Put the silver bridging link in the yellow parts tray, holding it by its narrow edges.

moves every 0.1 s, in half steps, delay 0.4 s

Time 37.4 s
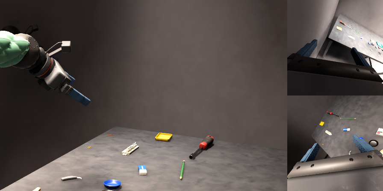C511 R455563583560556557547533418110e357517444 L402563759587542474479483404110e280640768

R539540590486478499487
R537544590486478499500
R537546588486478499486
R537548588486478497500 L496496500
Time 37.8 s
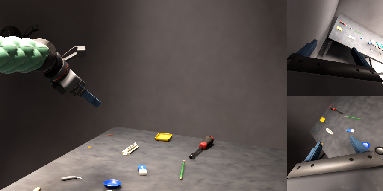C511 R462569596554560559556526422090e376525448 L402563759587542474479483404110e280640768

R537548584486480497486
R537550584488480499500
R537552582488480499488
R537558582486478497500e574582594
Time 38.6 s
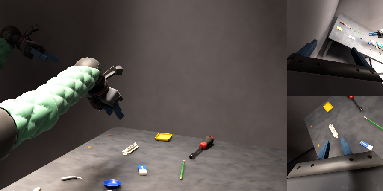C511 R480591633535572560579511440036e420566478 L402563759587542474479483404110e280640768

R519548545488482499500
R514544535490486499500
R508540528492488498500
R505530518492488498500
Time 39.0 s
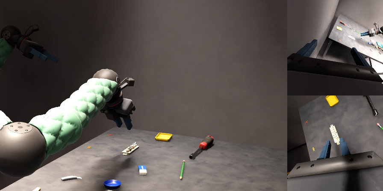C511 R487605647527577558588505452029e431578495 L403563759587542474479483404110e280640768

R503520510494492498500
R498512506496494498500
R498508504
hold
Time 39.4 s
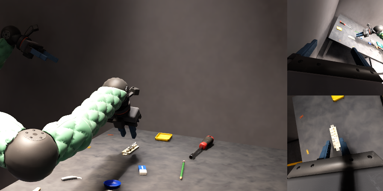C511 R490614654521581554592502462029e436584505 L402563759587542474479483404110e280640768

R498498500
hold
hold
hold
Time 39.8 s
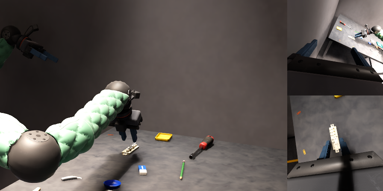C511 R490617656520582553594500465029e437586508 L402563759587542474479483404110e280640768

hold
R496494500
hold
R496494500
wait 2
R498502504
R500508508500500500494
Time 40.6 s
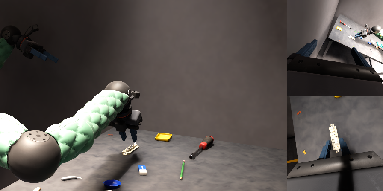C511 R490617656520582553594500465029e437586508 L402563759587542474479483404110e280640768

R501518514
R503524516500498500490
R501526512
R500520508
R500512504
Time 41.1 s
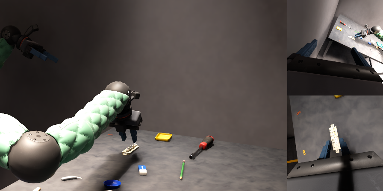C511 R490618656520582553594500465029e437587508 L402563759587542474479483404110e280640768

R498506502
hold
hold
R498496500500500500480
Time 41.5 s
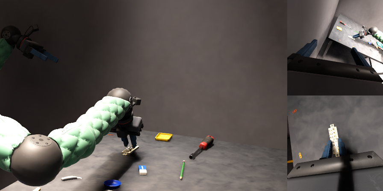C511 R491624659519583553594500466019e438589511 L403563759587542474479483404110e280640768

hold
hold
hold
hold
hold
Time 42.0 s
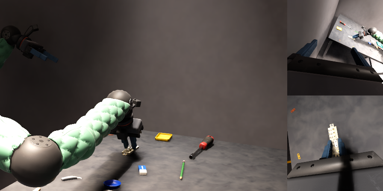C511 R491625659519582553594500466019e437590511 L402563759587542474479483404110e280640768

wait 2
R496492500
R496488500
R496482500
R496476500
R496472500e509492512
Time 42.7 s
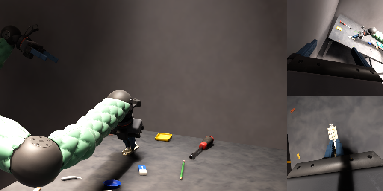C511 R491625659519583553594500466009e438590511 L402563759587542474479483404110e280640768

R498468502500502498500
R505464510500504498500
R513462523502506500500
R529464544502512498500
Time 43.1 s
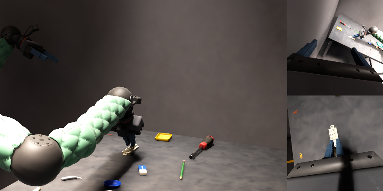C511 R491622659519582553594501466009e438589511 L402563759587542474479483404110e280640768

R542470566504518498500 L496498502
R549478581504522496500
R555488587504524496500
R555494587504522496500
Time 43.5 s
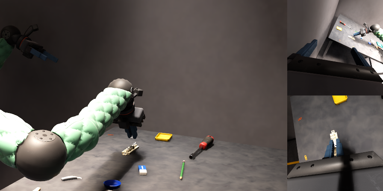C511 R494615662521582553593500463009e440587513 L402563759587542474479483404110e280640769

R555500587506522496500
R553506583506522496500 L496496498
R549512581504520496500
R542516572502516496500e509510594
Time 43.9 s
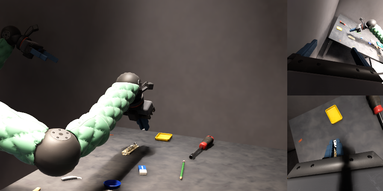C511 R505612679530580551586500449009e446590531 L402563759587542474479483404110e280640769

R538518560502512496500
R531516544502508498500
R520520533
R511514521502502498500 L498496498
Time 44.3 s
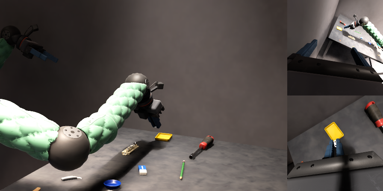C511 R516614696539578549578500438009e449594551 L402563759587542474479483404110e280640769

R507508512
hold
hold
hold
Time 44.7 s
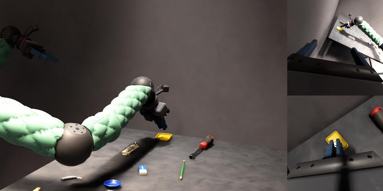C511 R522619705542578547575500434009e450595563 L402563759587542474479483404110e280640769

hold
hold
R500498498
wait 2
R498496498
hold
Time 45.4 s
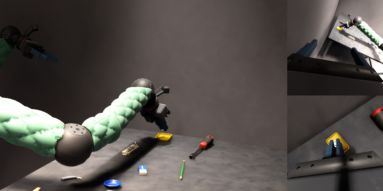C511 R523620706543577547575500434009e450595564 L402563759587542474479483404110e280640769

R498498498
R498504498
R500512498500500502500
R500520498
R500524498
R498520498
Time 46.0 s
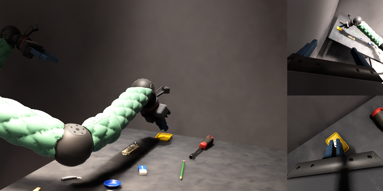C511 R523620706543577547575500434009e450595564 L402563759587542474479483404110e280640769

R498510498
R498502498
R498500498500500500510
R498498500500500500507
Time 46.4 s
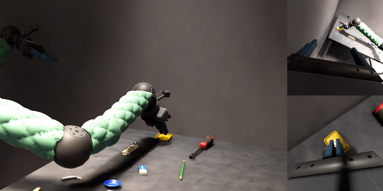C511 R523624706542578547575500434009e449597564 L402563759587542474479483404110e280640769

R500498500
hold
R498496498
hold
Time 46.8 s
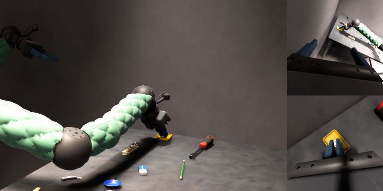C511 R523626706542577547575500434009e449598564 L402563759587542474479483404110e280640769

hold
hold
R498490498
R498480498
R496464496
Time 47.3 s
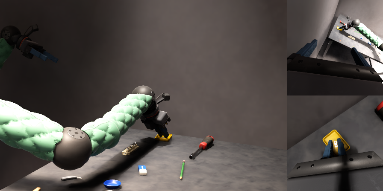C511 R523626706542577547575500434016e449598564 L402563759587542474479483404110e280640769

R494450494500500500522
R491434490
R487426487500500500540
R485428485500500500525
R483436483500500500510
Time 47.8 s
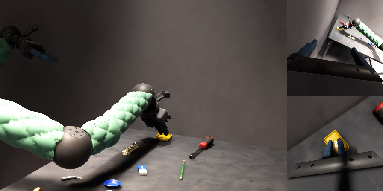C511 R523623705542577547575500434016e449597564 L402563759587542474479483404110e280640769

R485448485
R489458487
R492472492
R494482494
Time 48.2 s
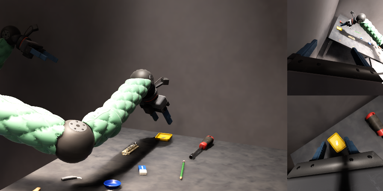C511 R521609703542577547575500434059e451592562 L402563759587542474479483404110e280640769

hold
R498494498
hold
hold
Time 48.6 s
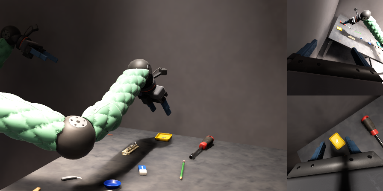C511 R519601701542577547575500433065e452588559 L402563759587542474479483404110e280640769

hold
hold
hold
hold
